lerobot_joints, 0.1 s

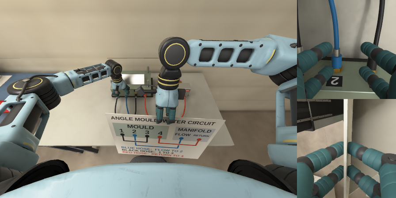R joints 103 33 -91 121 127 -90 90, 264 -54 1188, -40 2 -92, 91 -3 -40, 0, tips 19 -6 129, 19 6 129, -19 6 130, -19 -6 130. L joints 77 32 -96 71 86 -77 -46, 542 182 966, -5 0 -100, -5 100 0, 35, tips 19 25 131, 19 -25 131, -19 -26 131, -19 26 131. Torso joints 840. Base. Head 0 56. Camera 126 -1 1528, 56 0 -83, 0 -100 0
{"right_j1.pos": 103.5, "right_j2.pos": 32.7, "right_j3.pos": -90.6, "right_j4.pos": 120.6, "right_j5.pos": 126.7, "right_j6.pos": -89.7, "right_j7.pos": 90.0, "right_grip.pos": 0, "right_thumb_x.pos": 18.6, "right_thumb_y.pos": -5.7, "right_thumb_z.pos": 129.3, "right_index_x.pos": 18.6, "right_index_y.pos": 6.5, "right_index_z.pos": 128.6, "right_middle_x.pos": -18.6, "right_middle_y.pos": 5.6, "right_middle_z.pos": 130.3, "right_ring_x.pos": -18.6, "right_ring_y.pos": -6.5, "right_ring_z.pos": 129.9, "left_j1.pos": 77.4, "left_j2.pos": 31.5, "left_j3.pos": -96.1, "left_j4.pos": 71.4, "left_j5.pos": 85.6, "left_j6.pos": -76.6, "left_j7.pos": -46.2, "left_grip.pos": 31, "left_thumb_x.pos": 19.0, "left_thumb_y.pos": 25.4, "left_thumb_z.pos": 131.1, "left_index_x.pos": 18.6, "left_index_y.pos": -25.4, "left_index_z.pos": 131.0, "left_middle_x.pos": -18.6, "left_middle_y.pos": -25.7, "left_middle_z.pos": 131.2, "left_ring_x.pos": -18.6, "left_ring_y.pos": 25.8, "left_ring_z.pos": 131.0, "t1.pos": 839.9, "forward.pos": 0.0, "left.pos": 0.0, "turn_left.pos": 0.0, "pan.pos": 0.0, "tilt.pos": 55.9}

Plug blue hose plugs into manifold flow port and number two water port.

{"right_j1.pos": 103.6, "right_j2.pos": 30.4, "right_j3.pos": -91.5, "right_j4.pos": 111.4, "right_j5.pos": 122.8, "right_j6.pos": -93.0, "right_j7.pos": 82.7, "right_grip.pos": 0, "right_thumb_x.pos": 18.6, "right_thumb_y.pos": 17.3, "right_thumb_z.pos": 114.3, "right_index_x.pos": 18.6, "right_index_y.pos": -27.9, "right_index_z.pos": 101.3, "right_middle_x.pos": -18.6, "right_middle_y.pos": -33.7, "right_middle_z.pos": 95.8, "right_ring_x.pos": -18.6, "right_ring_y.pos": 31.5, "right_ring_z.pos": 97.9, "left_j1.pos": 81.1, "left_j2.pos": 43.5, "left_j3.pos": -95.0, "left_j4.pos": 81.7, "left_j5.pos": 85.8, "left_j6.pos": -78.5, "left_j7.pos": -45.7, "left_grip.pos": 31, "left_thumb_x.pos": 19.0, "left_thumb_y.pos": 25.3, "left_thumb_z.pos": 131.0, "left_index_x.pos": 18.6, "left_index_y.pos": -25.5, "left_index_z.pos": 131.8, "left_middle_x.pos": -18.6, "left_middle_y.pos": -25.3, "left_middle_z.pos": 131.3, "left_ring_x.pos": -18.6, "left_ring_y.pos": 26.3, "left_ring_z.pos": 131.6, "t1.pos": 839.5, "forward.pos": 0.0, "left.pos": 0.0, "turn_left.pos": 0.0, "pan.pos": 0.0, "tilt.pos": 55.8}
